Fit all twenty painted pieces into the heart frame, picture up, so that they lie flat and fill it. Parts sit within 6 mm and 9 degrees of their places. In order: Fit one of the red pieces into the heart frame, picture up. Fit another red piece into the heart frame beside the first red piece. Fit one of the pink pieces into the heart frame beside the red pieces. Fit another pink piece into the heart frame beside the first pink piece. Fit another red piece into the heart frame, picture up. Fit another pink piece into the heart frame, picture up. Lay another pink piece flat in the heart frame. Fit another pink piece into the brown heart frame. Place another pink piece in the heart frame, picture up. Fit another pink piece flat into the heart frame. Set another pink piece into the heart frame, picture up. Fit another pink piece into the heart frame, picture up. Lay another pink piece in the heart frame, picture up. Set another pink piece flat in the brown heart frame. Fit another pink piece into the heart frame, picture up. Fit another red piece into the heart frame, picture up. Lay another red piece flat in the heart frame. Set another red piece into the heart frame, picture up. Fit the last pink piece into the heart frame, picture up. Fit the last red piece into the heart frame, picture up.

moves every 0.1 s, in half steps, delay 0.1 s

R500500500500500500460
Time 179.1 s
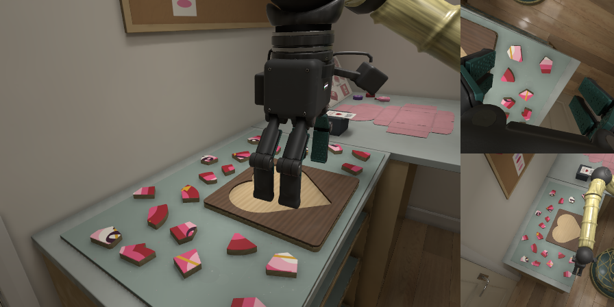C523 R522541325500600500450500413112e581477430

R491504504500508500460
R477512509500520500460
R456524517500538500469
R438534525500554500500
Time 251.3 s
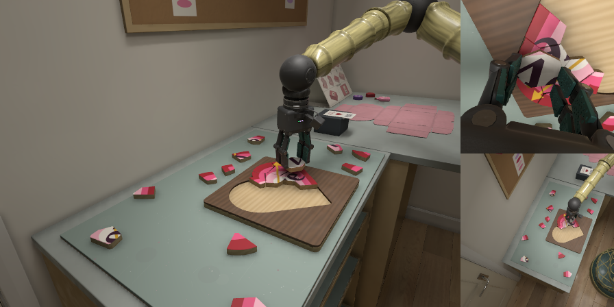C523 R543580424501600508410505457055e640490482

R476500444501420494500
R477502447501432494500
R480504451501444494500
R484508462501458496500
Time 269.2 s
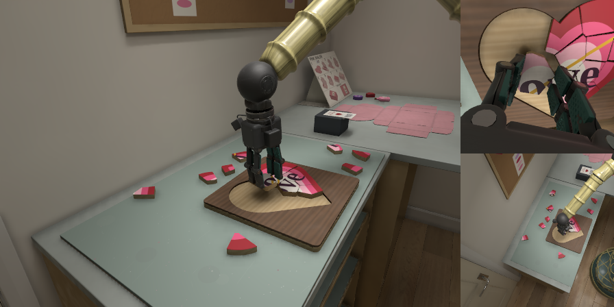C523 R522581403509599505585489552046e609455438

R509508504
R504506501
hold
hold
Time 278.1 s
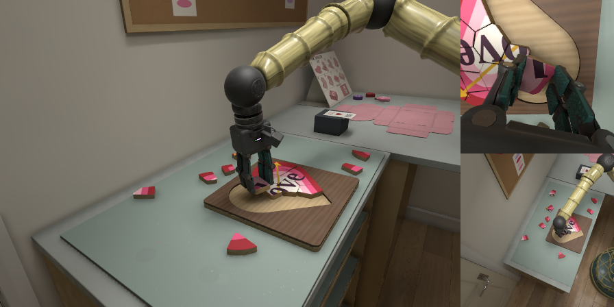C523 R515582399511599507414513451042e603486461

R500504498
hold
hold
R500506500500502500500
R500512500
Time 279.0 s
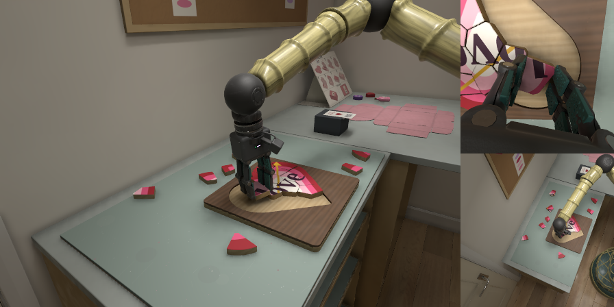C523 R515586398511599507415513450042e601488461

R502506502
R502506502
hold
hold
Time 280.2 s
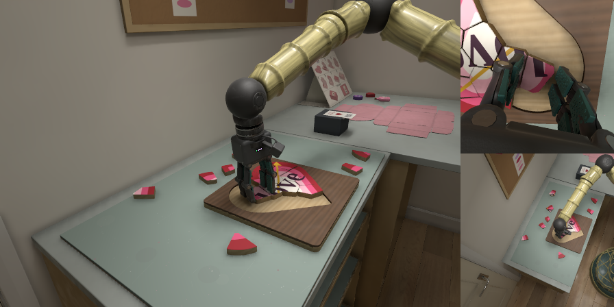C523 R516587399511599507415513450050e601488461

R455480507498490500500e483500487
R425490513496482501500
R406496519496472501500
R396500521495466503503
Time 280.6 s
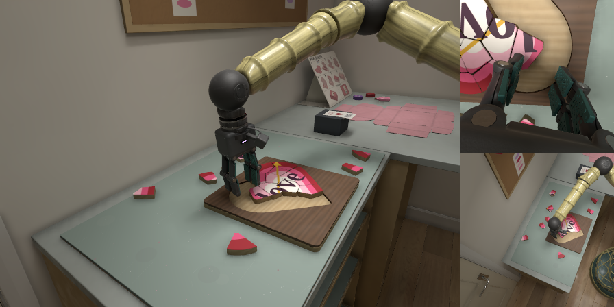C523 R504584401510599506420512441050e598489459

R394500519495462505500
R394502521495458505500
R392500522495456505500
R392500522495456505500
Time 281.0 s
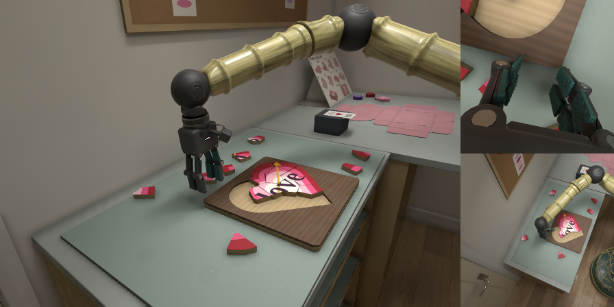C523 R484583405507600504438507422053e586499454

R394500519497456505500
R402502518497458507500
R411502516497460507500
R425504515499466504500
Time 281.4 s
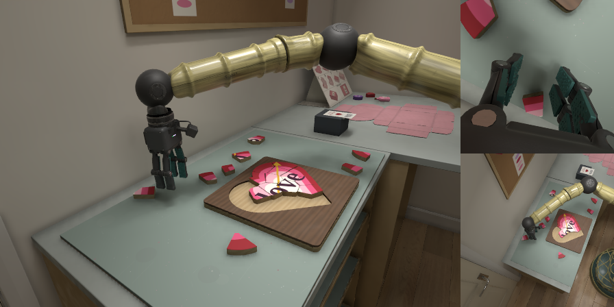C523 R459584410504600501470502405053e573510445

R439506510499470504500
R455512507499476506500
R469514508501484504500
R483514505500490502500
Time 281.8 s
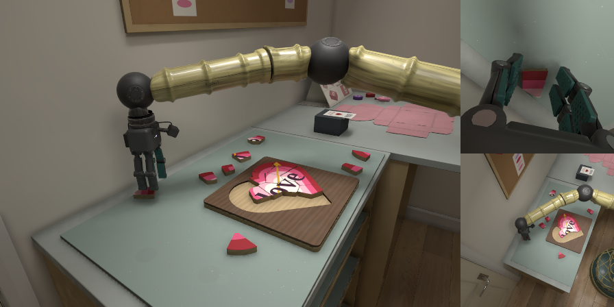C523 R446586412501600500490500400053e565518436

R492510500500494502500
R498506500
hold
hold
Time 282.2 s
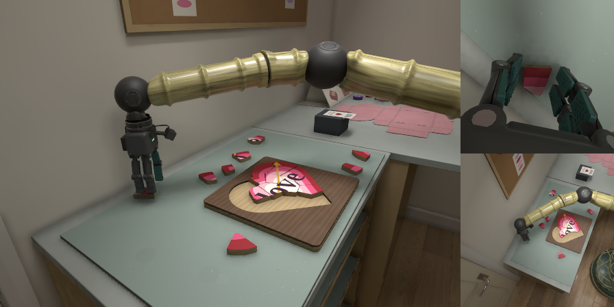C523 R445588412500600500494500400053e563520434

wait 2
R500508498
R500516498500500502500
R500518500
R500514500
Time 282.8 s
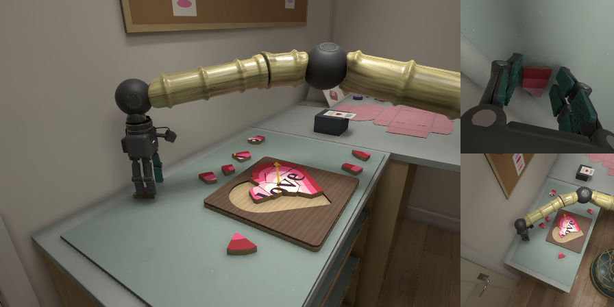C523 R445590412500600500494500400053e563521435

R500510500
R500504500500500500480
R500500500
hold
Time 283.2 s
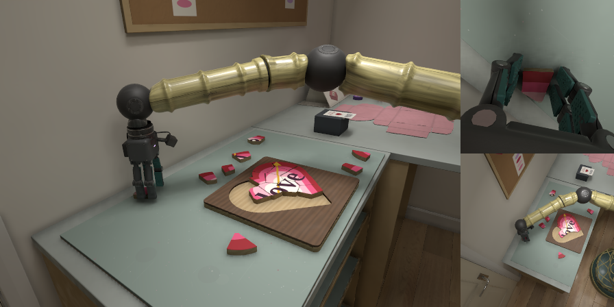C523 R444592412500600500494500400052e563522435

hold
R500498500500500500490
R500486500500500500490
R504470499
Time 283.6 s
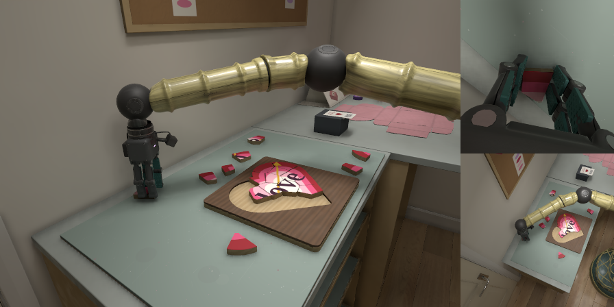C523 R444592412500600500494500400040e563522435

R521454494500508500500e517462513
R542448487500518500500e533450530
R578458480500530500500e554442555
R607478474498540498500e571442571
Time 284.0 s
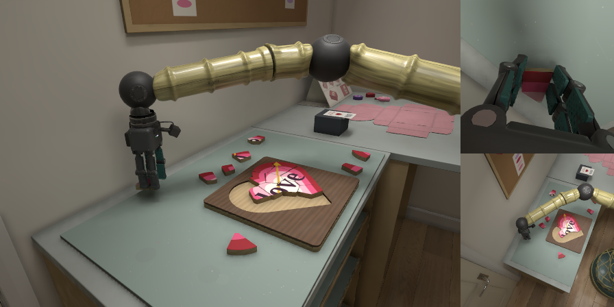C523 R449583411499600500487500401040e567515438

R620492470498546498500e577446570
R622498467498550498500e575448560
R624500467497552496500e573450551
R624500469497554496500
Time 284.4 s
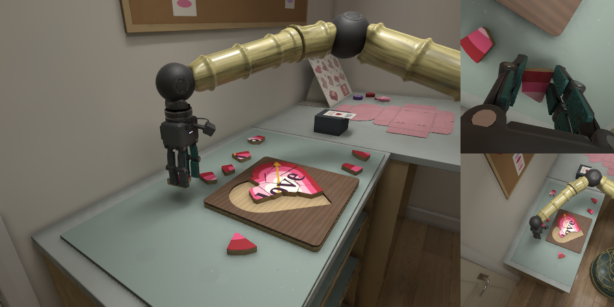C523 R474580405498600501455500411040e583502453

R622500469497554496500
R622500469500554498500
R622500467500554498500
R622500467498554498500
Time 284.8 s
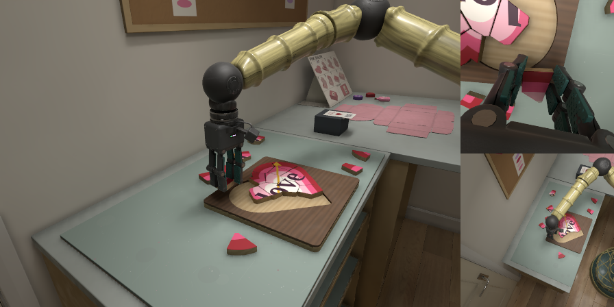C523 R500580398499600501424499435040e599491461

R615500471497552496500
R605500473499552496500
R593500475500550498500
R581500478500546498500
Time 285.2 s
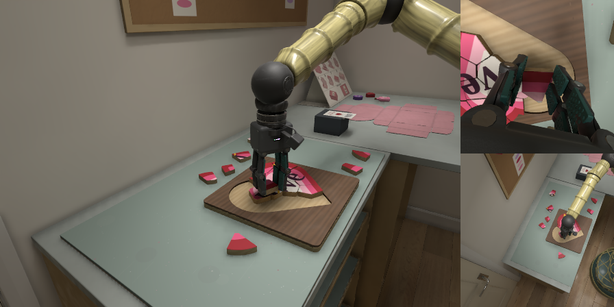C523 R525580392499600500404499471040e613481465

R568504482500540498500e532468496
R553506487500532498500e524474495
R538508488500524498500e516484497
R527510493500518498500e508492498
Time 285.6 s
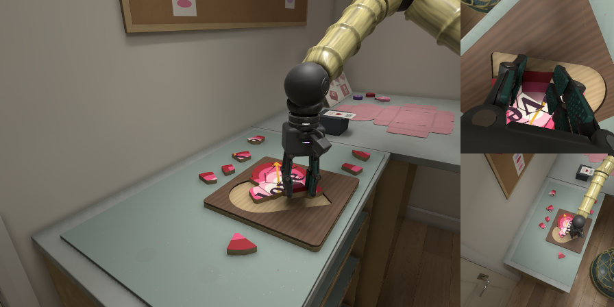C523 R539581389500600501400500498040e621474465

R515510495e504496499
R505506497500504500500
R500502498500502500500
R500500500
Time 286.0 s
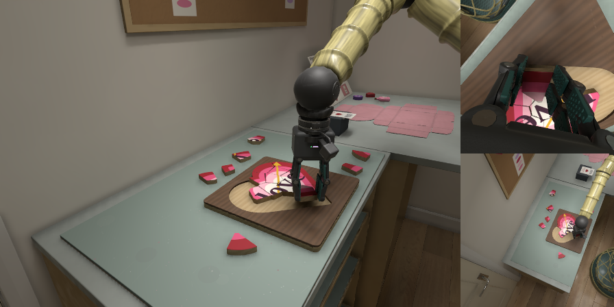C523 R545583387500600500400500509040e622473464

R500500500
hold
hold
R500504500
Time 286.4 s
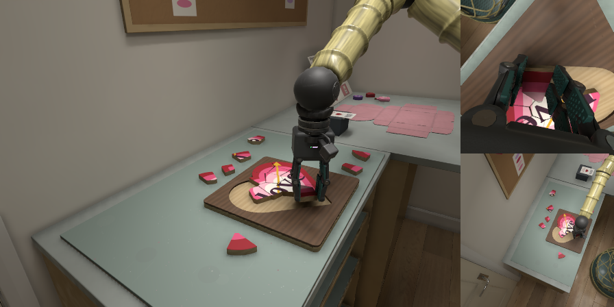C523 R545583387500600500400500509040e622473464

R500510500
R500512502
R500512502
R500510502
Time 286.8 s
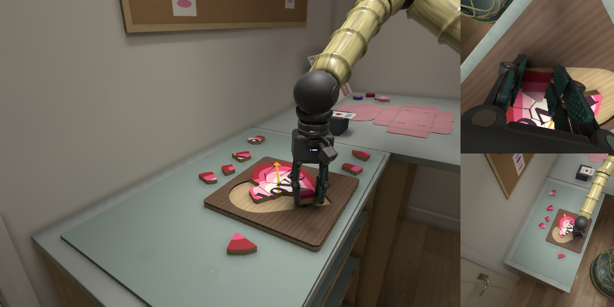C523 R545585388500600500400500509040e621474464

R500508502
R500508500
R500508500
R500508498
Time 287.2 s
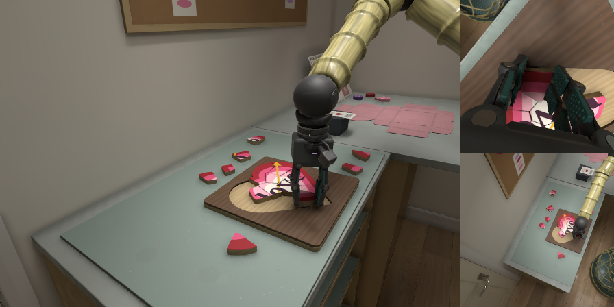C523 R545587388500600500400500509040e620475465

R500506498
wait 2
R500500500
hold
R500500498500500498510
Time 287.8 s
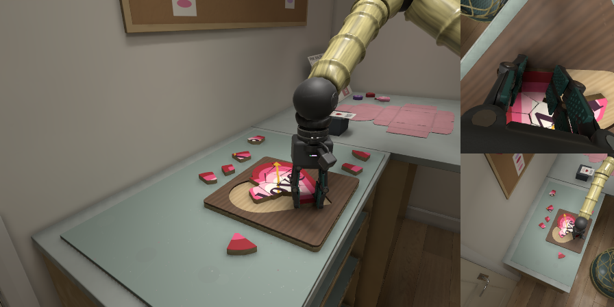C523 R545588388500600500400500509040e620475465

R500500498500500498508
R500500500500500500500
hold
R500496500
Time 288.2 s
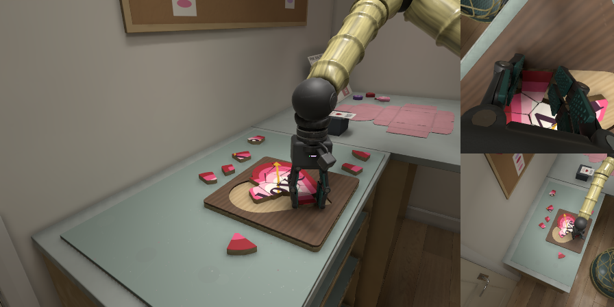C523 R544588388501600500400501509048e619476465

R500488498
R498480502
R496478529500498500500
R491482559500494500500
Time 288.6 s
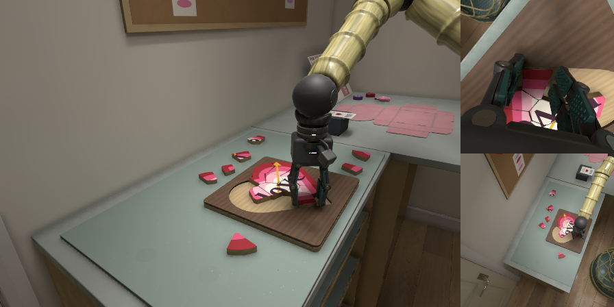C523 R544586388501600500400501509048e621475465

R486490593500490500500
R480496614500486500528
R478498623500482500500
R480500624500482500500
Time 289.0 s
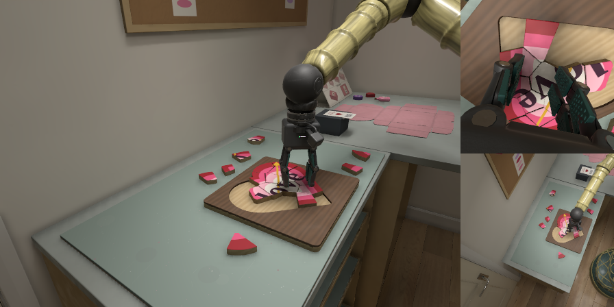C523 R541583407501600500400501502053e631480473

R480500624502482500500
R478500625502482500500
R478500625502482502500
R478500623502482502500
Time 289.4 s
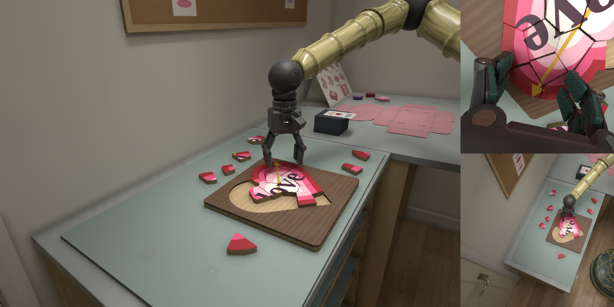C523 R537583435501600499401501488076e641489482

R478500625502480500500
R478500625502480500500
R478500625502482502500
R478498623502482502500
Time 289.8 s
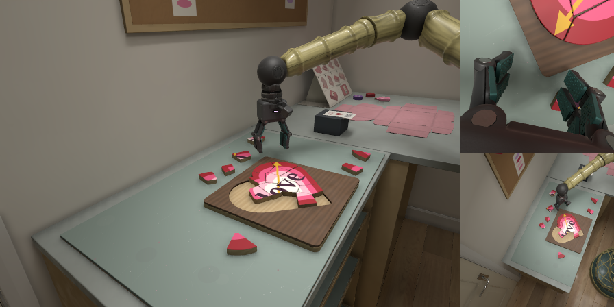C523 R532583462501600499404501473076e646496486

R480500614502482500500
R480500606502482500500
R482500593502482502500
R485500578502484502500
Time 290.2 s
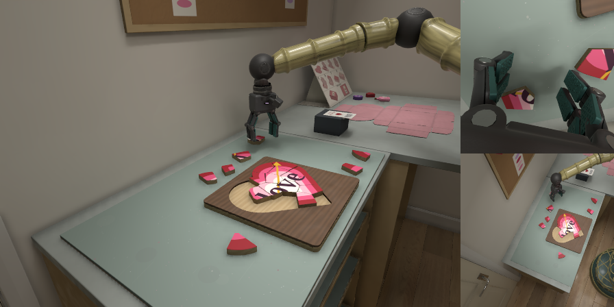C523 R528583485501600499407501462076e646502488

R488506564502486502500
R487510549502488502500
R490514533502492500500
R494516520502494500500
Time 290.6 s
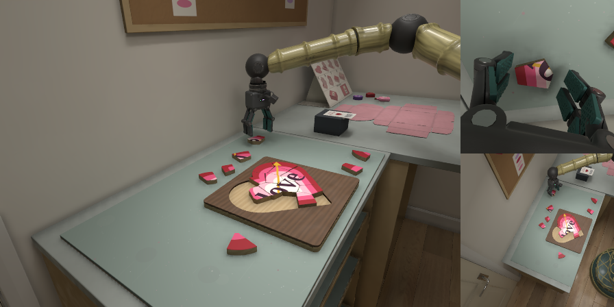C523 R525585503500600499413500451076e643506489

R498512509
R500508502
hold
hold
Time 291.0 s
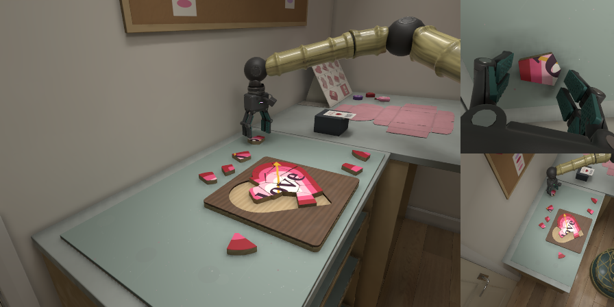C523 R525588506501600500414501448076e642507489

hold
hold
hold
R500498498500498500500
R499498496
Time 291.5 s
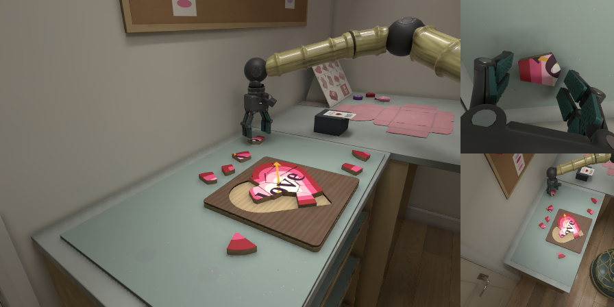C523 R525588506501600500414501448076e642507489

hold
hold
hold
R500508500
R500516500
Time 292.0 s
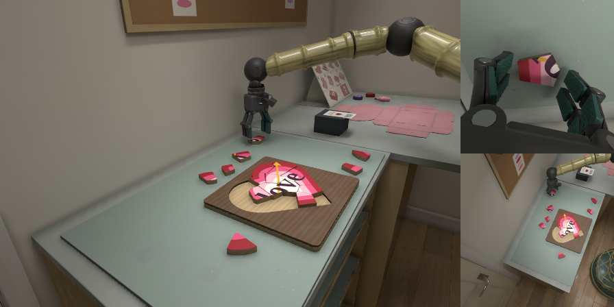C523 R525588506500600500415501448076e642507489

R500518498
R500514498
R500506498
R500502498500500500482
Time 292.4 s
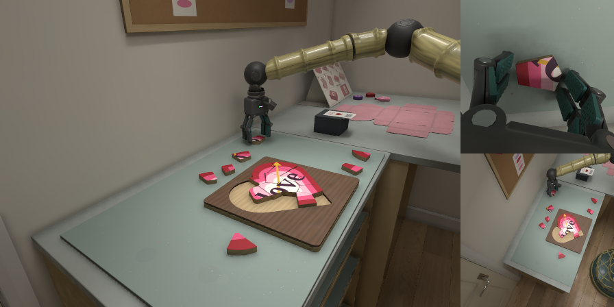C523 R524592506501600500415501448076e641509490

hold
R500500500
hold
R500496500500502500490
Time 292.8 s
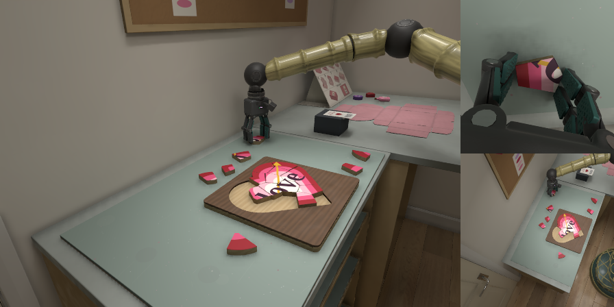C523 R524592506501600500415501448066e641509490

R500486498500500500490
R499470496500502500500
R502454479500512500500
R503446455502522500500
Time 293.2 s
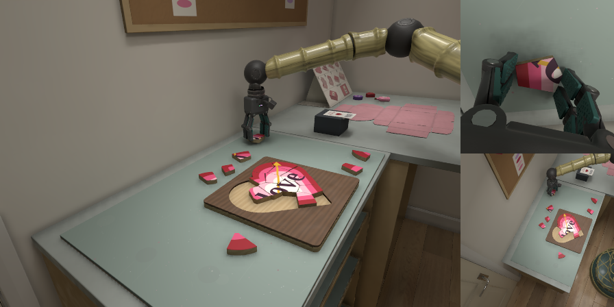C523 R524589506500600500414500449066e642508489

R506458419502536500500
R509476390502550500500
R510490378502558500500
R510498376500564500500
